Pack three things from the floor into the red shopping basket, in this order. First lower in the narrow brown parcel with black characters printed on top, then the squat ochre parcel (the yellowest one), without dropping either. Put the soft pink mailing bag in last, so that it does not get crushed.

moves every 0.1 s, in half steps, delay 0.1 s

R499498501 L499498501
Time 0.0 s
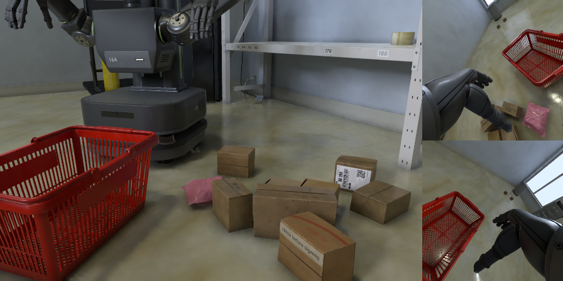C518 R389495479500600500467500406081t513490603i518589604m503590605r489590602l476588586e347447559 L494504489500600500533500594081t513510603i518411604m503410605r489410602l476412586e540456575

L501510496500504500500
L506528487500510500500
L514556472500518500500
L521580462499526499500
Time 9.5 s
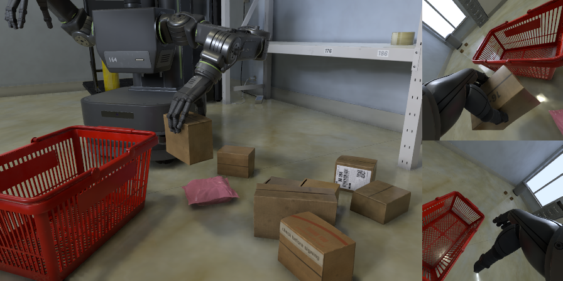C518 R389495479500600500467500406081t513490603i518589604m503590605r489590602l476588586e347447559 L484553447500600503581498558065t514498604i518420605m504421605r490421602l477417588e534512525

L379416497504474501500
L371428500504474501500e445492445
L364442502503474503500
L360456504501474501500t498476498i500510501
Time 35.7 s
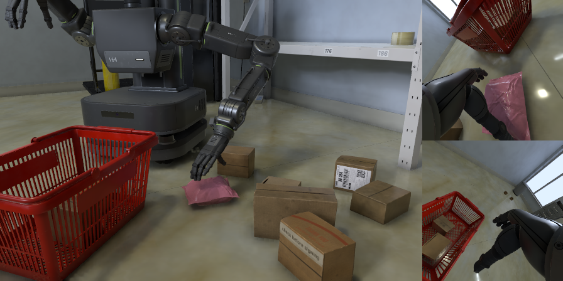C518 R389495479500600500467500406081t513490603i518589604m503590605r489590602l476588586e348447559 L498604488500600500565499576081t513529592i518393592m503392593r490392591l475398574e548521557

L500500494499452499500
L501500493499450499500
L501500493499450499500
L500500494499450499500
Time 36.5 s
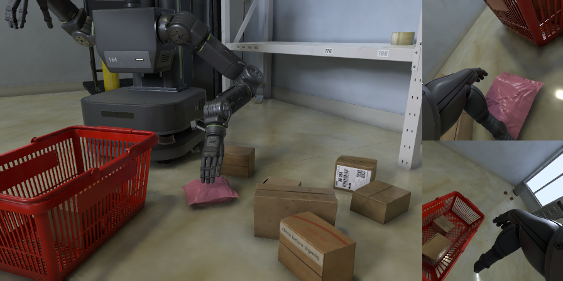C518 R389495479500600500467500406081t513490603i518589604m503590605r489590602l476588586e348447559 L498605487500600500515500599081t513529592i518393592m503392593r490392591l475398574e536546575

L498500496499454499500
L498500496499456499500
L498500496499462499500e460536502
L498500496499468499500e474522496
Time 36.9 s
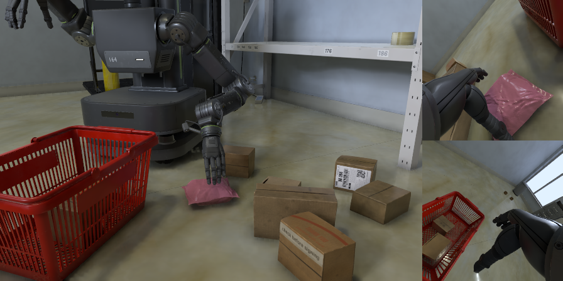C518 R389495479500600500467500406081t513490603i518589604m503590605r489590602l476588586e348447559 L498606486500600500489500599081t513529592i518393592m503392593r490392591l475398574e527556578

L500500497499476499500
L499500499500482500500
hold
hold
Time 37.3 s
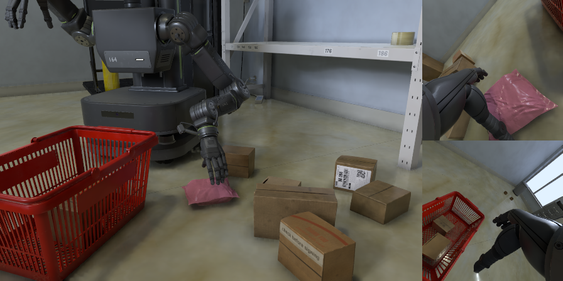C518 R389495479500600500467500406081t513490603i518589604m503590605r489590602l476588586e348447559 L497606485500600500475500597081t513529592i518393592m503392593r490392591l475398574e523559577

L500498500
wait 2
L503512500
L504528501
L504542501
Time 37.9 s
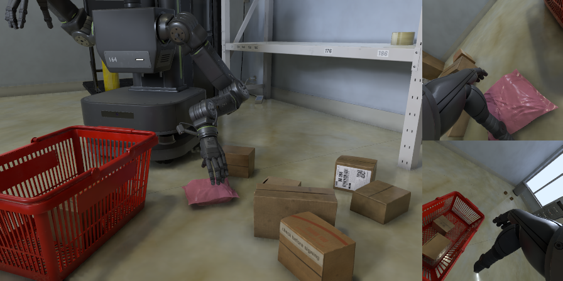C518 R389495479500600500467500406081t513490603i518589604m503590605r489590602l476588586e348447559 L497606485500600500474500597081t513529592i518393592m503392593r490392591l475398574e523560577

L504548501
L501550501
L501548501
L501540501
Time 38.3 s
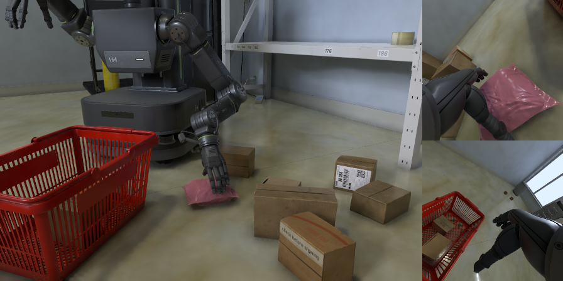C518 R389495479500600500467500406081t513490603i518589604m503590605r489590602l476588586e348447559 L498613485500600500474500597081t513529592i518393592m503392593r490392591l475398574e520561578

L500532500
L500520500
hold
hold
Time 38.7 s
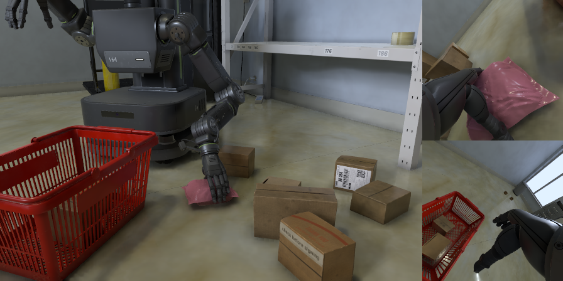C518 R389495479500600500467500406081t513490603i518589604m503590605r489590602l476588586e348447559 L498620486500600500474500597081t512529591i518393592m503392593r490392591l475398574e518563578

hold
hold
Lt500494504i500507505m500505504r500506505l501506506
Lt500490508i500513509m500511508r500512508l501511510
Lt500488509i500513509m500512509r500513509l501511510
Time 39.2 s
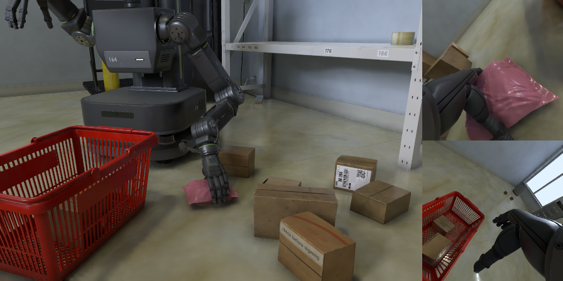C518 R389495479500600500467500406081t513490603i518589604m503590605r489590602l476588586e348447559 L498620486500600500474500597081t512528592i518395594m503394595r490395593l476401577e518563578

Lt500494505i500512508m500512508r500514508l500511508
Lt500503496i500500499m500512505r500513505l500506504
L500504503500500500500m500513503r500514503
Lm500512501r500513501l500501501
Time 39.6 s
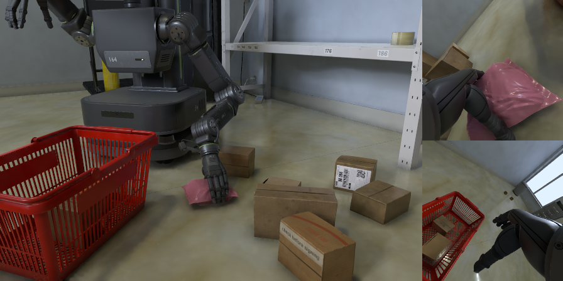C518 R389495479500600500467500406081t513490603i518589604m503590605r489590602l476588586e348447559 L498620485500600500474500597081t514527594i517401599m503409604r490408601l476409584e518563578

Lt499500500m500510501r500498500
Lt499499500m501502501r500500501
Lt499496503i500503501m501502501r500501501l500502501
Lt499492505i500505502m501505501r500499500l501503502
L499502501t499489507i500506503m500507501r500500501
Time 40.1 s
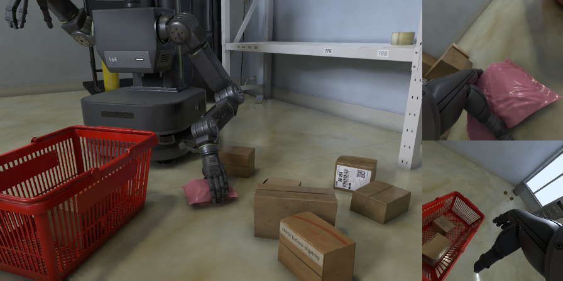C518 R389495479500600500467500406081t513490603i518589604m503590605r489590602l476588586e348447559 L498620485500600500474500597081t514530590i518401597m503411605r489409601l476409584e518563578

Lr500499500l500502501
Lt498491505i500504502m500507501r500502501l500503502
Lt499492504i500506503m501509500r500503501
Lt498493503i500506503l501503502
Lt498493503i500506503m501509500
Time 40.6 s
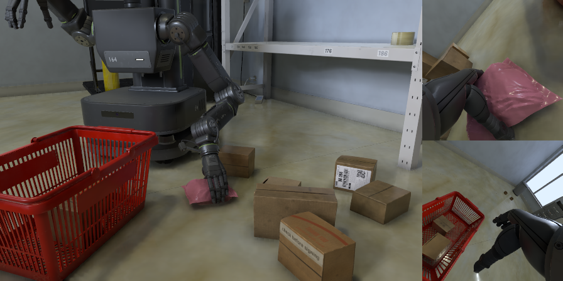C518 R389495479500600500467500406081t513490603i518589604m503590605r489590602l476588586e348447559 L498620485501600500474501597081t515520597i517405600m503413605r489408601l476410584e518563578

Lt498492503i500507503m500509500
L499500501i500507503m500509500
L499488501t498492503m500510501r500502501
L499468499500502500500t498492503i500508504
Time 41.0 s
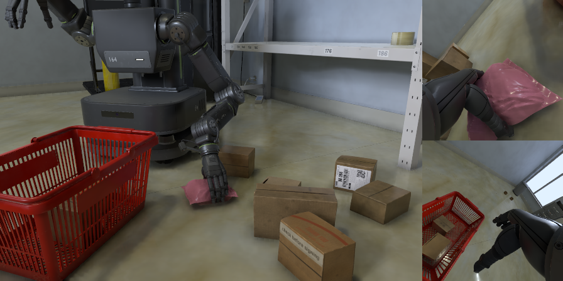C518 R389495479500600500467500406081t513490603i518589604m503590605r489590602l476588586e348447559 L498620485500600500474501597081t515517599i518407601m503416605r489409602l476410585e518563578

L498438490500506500500m501510500l500502501
L495408482497512500500t498492502i500508503e540472479
L489384474497520500500t498491502i500509503m501510499r500501500e552460466
L485370468496526502500i500509503l500502501
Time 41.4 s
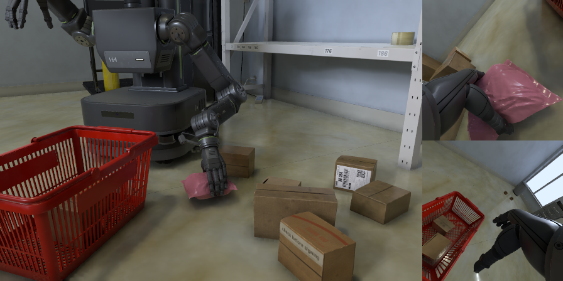C518 R389495479500600500467500406081t513490603i518589604m503590605r489590602l476588586e348447559 L498612484500600499477501597081t515514601i518408603m503419606r490411603l477412586e521561577

L480364463497534503500l500502501
L474364458497540503500t497492502r500501500
L468368455496546502500m500509499l500502501
L463374454496548502500t497492502i500508503
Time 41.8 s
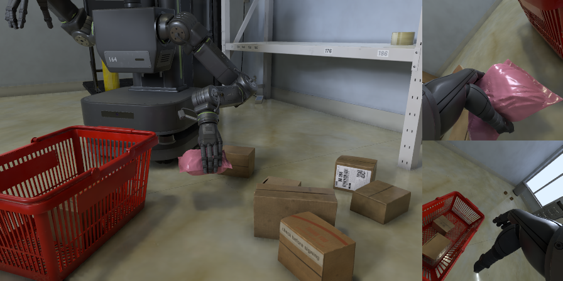C518 R389495479500600500467500406081t513490603i518589604m503590605r489590602l476588586e348447559 L495591478499600498494502600081t516513601i518410603m503420606r490412603l477414587e531552569

L458384457496550502500r500501500l500502501
L452392460499550501500t497491502
L444402463499550501500t497490502i500510503m501509499l500502501
L439412467499550501500
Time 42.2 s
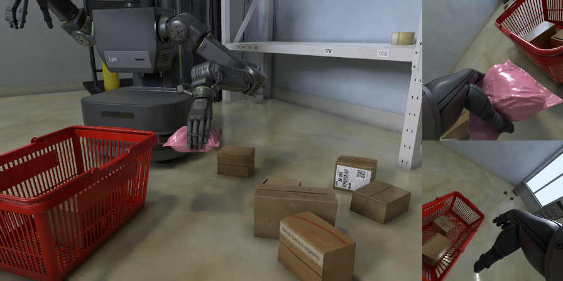C518 R389495479500600500467500406081t513490603i518589604m503590605r489590602l476588586e348447559 L488572471498600496522504598081t516513602i518410604m503421606r490413603l477415587e537542556

L430424470497550500500r500501500
L425436473499550499500e490456421
L417448476499550499500e480464420
L414458479499548499500e470472422
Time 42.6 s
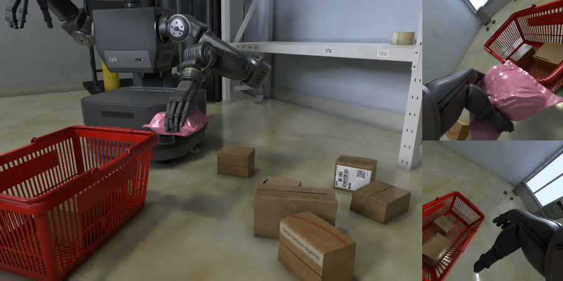C518 R389495479500600500467500406081t513490603i518589604m503590605r489590602l476588586e348447559 L477559466498600497548504587081t516512602i518412604m503422606r490414603l477415587e537534543

L408468482499548499500r500501500e460480424
L403476486499550499500e453484426
L399484487500550497500e448486426
L396492490498550496500e439494430
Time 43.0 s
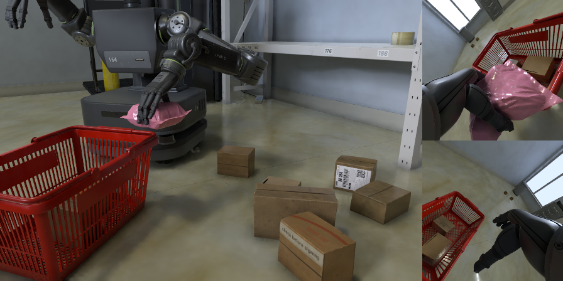C518 R389495479500600500467500406081t513490603i518589604m503590605r489590602l476588586e348447559 L462554463499600497571503571081t516511602i518412604m503422606r490414603l477415588e531530530

L396500493497550497500e435496434
L395508495497550497500e430502440
L397516499499550499500e430500446
L398526500499550499500e426504450
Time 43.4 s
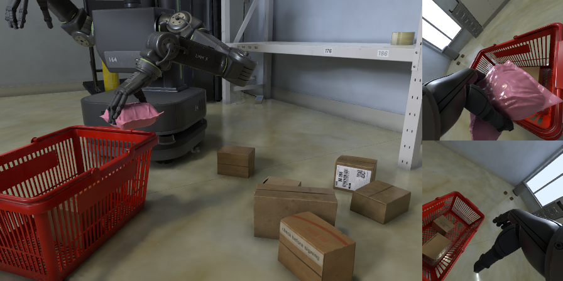C518 R389495479500600500467500406081t513490603i518589604m503590605r489590602l476588586e348447559 L446554462500600497588501548081t517511602i518412604m503422606r490414602l477415587e521529519

L404538503499548499500e425510457
L407546505499548499500
L418554507500544500500
L428554508500540500500
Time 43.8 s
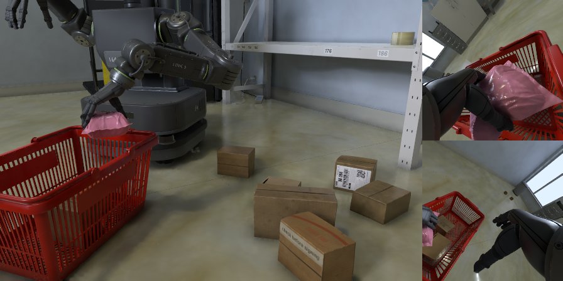C518 R389495479500600500467500406081t513490603i518589604m503590605r489590602l476588586e348447559 L430560462501600497598500522081t517511602i518412604m503422606r490414602l477415587e509531512

L444550509501532501500
L458540508500524500500
L475526507500516500500
hold
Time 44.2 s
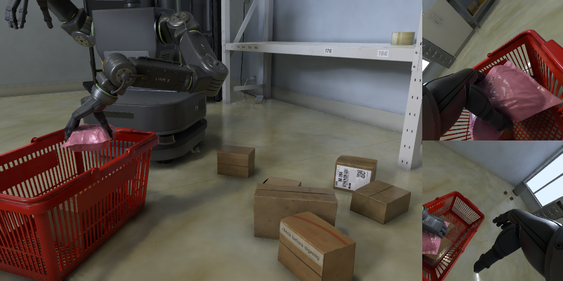C518 R389495479500600500467500406081t513490603i518589604m503590605r489590602l476588586e348447559 L420568463500600498600500502081t517511602i518412604m503422606r490414602l477415587e499534509

hold
hold
hold
L490514502500506500500
L478534504500514500500
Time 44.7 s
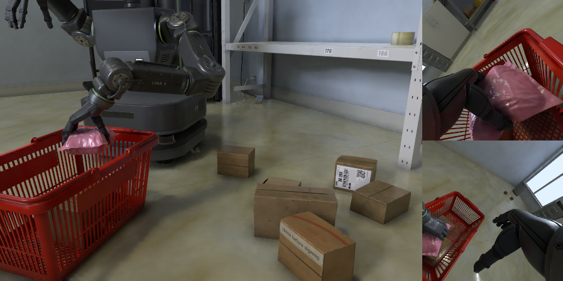C518 R389495479500600500467500406081t513490603i518589604m503590605r489590602l476588586e348447559 L418570464500600498600500498081t517511602i518412604m503422606r490414602l477415587e497535509

L466564508503522500500
L459586509503526500500
L462600509503524500500
L469598510500518500500
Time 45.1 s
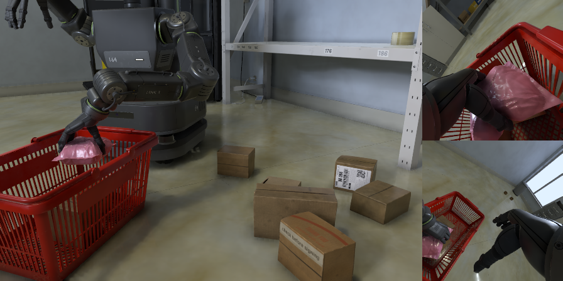C518 R389495479500600500467500406081t513490603i518589604m503590605r489590602l476588586e348447559 L414579464500600499599500488081t517511602i518412604m503422606r490414602l477415587e491538509

L479584508500512500500
L488568505
L492552503500504500500
L496540502
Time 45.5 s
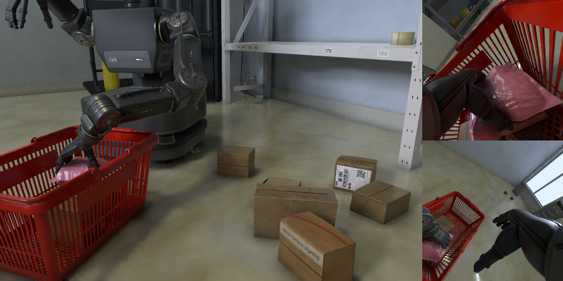C518 R389495479500600500467500406081t513490603i518589604m503590605r489590602l476588586e348447559 L410593466500600500598500479081t517511602i518412604m503422606r490414602l477415587e483542511

L499522501
hold
Lr500501500
hold
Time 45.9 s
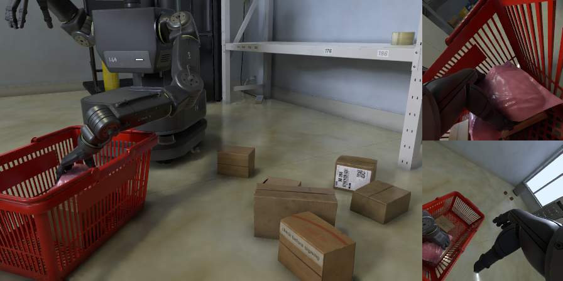C518 R389495479500600500467500406081t513490603i518589604m503590605r489590602l476588586e348447559 L409599466500600500598501478081t517511602i518412604m503422606r490414602l477415587e480544511

hold
Lt496494501i499506502m500505499r500499500l499500500
Lt495502499i500497498m500492497r500491497l499493496
L500498500t496510495i500488493m500480494r500486494l499489493
Lt497513493i500487492m501477492r500483491l500488491
L500496500t498512493i500487491m501481493l500491493
L500492500t496508493i500489490r500494496
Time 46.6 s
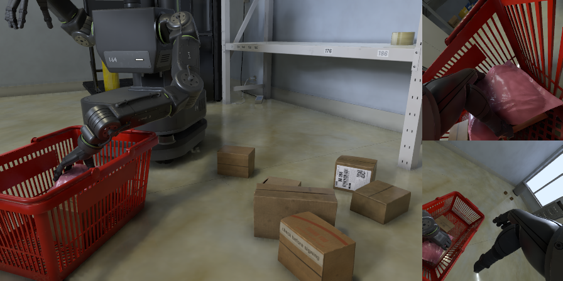C518 R389495479500600500467500406081t513490603i518589604m503590605r489590602l476588586e348447559 L409599466500600500598500478081t514517600i518405601m503410602r489405599l476408583e480544511

L501474501t498505495i500491490l499496496
L500454503t499502497i500498497
L502424504t501499501i500503502
L505402507499500501500t502497503e534468483
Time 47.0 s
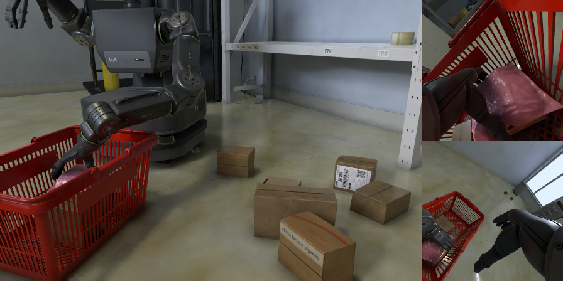C518 R389495479500600500467500406081t513490603i518589604m503590605r489590602l476588586e348447559 L409597466500600500598500478081t511528592i518393592m504396597r489396593l476401577e482543511

L511384515502500504500e551454479
L516376525502500507500t501498502e558448480
L522374533503500511500l500499499e568442483
L525376541505500512500e572446492
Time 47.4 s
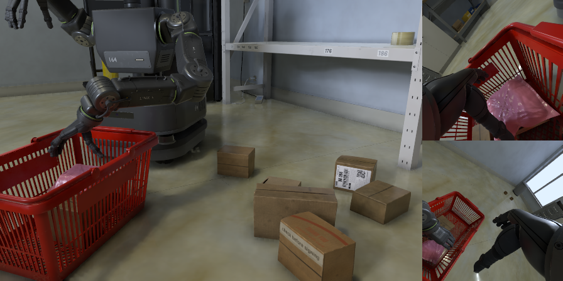C518 R389495479500600500467500406081t513490603i518589604m503590605r489590602l476588586e348447559 L410581467498600499598502479081t513525594i518397595m504396597r489396593l476400576e489537508

L528378544505500515500
L529384545505502515500
L526396542506502514500e554458503
L523412537505502512500e547458502
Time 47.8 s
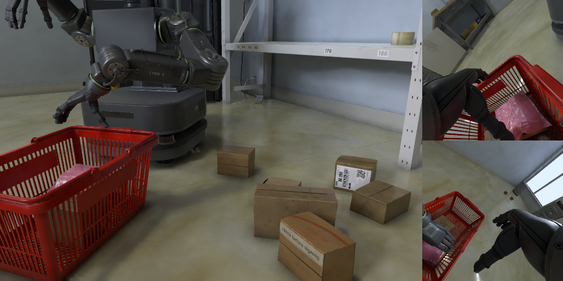C518 R389495479500600500467500406081t513490603i518589604m503590605r489590602l476588586e348447559 L414558474490599501597510479081t513525595i518397595m504396596r489396593l476400576e501529507

L517432529
L514450520503500505500
L508470512502500504500
L503484505
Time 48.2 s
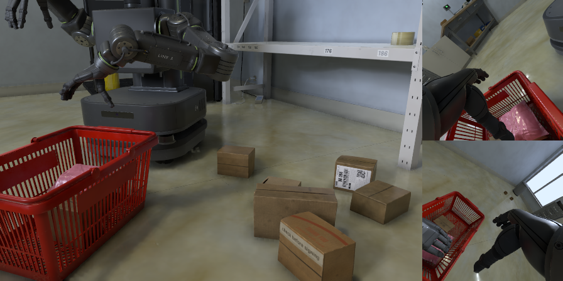C518 R389495479500600500467500406081t513490603i518589604m503590605r489590602l476588586e348447559 L417546480485599503596516478081t513525595i518397595m504396596r489396593l476400576e508523508

L500494503501500501500
hold
hold
hold
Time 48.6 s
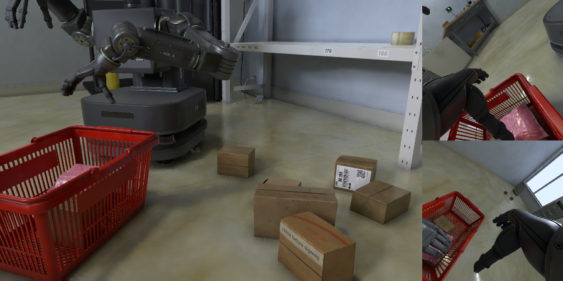C518 R389495479500600500467500406081t513490603i518589604m503590605r489590602l476588586e348447559 L418544480483599503596517478081t513525595i518397595m504396597r489396593l476400576e508523508

hold
hold
hold
hold
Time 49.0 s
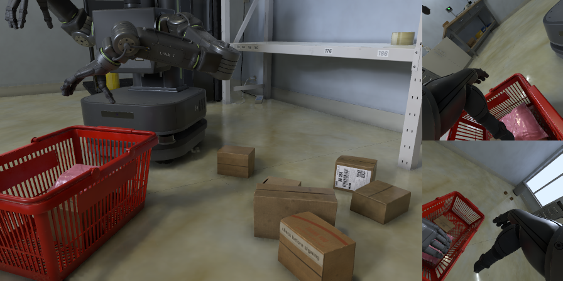C518 R389495479500600500467500406081t513490603i518589604m503590605r489590602l476588586e348447559 L418544480483599503596517479081t513525595i518397595m504396596r489396593l476400576e508523508

hold
hold
hold
hold
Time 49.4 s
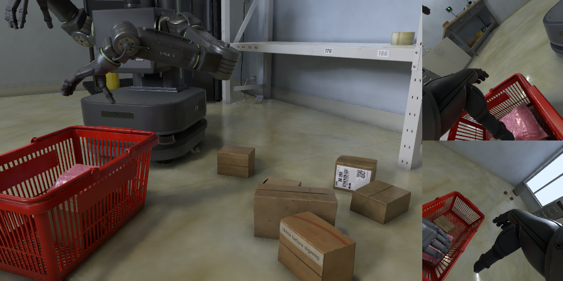C518 R389495479500600500467500406081t513490603i518589604m503590605r489590602l476588586e348447559 L418544480483599503596517479081t513525595i518397595m504396596r489396593l476400576e508523508

done
